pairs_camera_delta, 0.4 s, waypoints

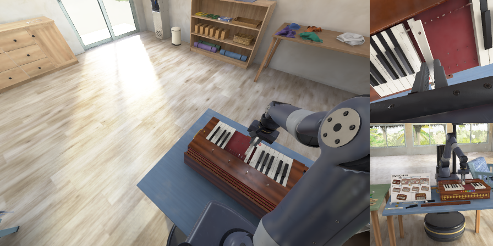R 344 98 667, 0 63 78, -74 -52 42, 12. Base. Camera 775, 0 -63 -78

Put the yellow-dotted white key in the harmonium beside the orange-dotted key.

position x=-17 y=+15 z=+19 rotation rx=+0.1 ry=-2.3 rz=-3.0 grip=-12 | base forward=+0 left=+0 turn_left=+0.0
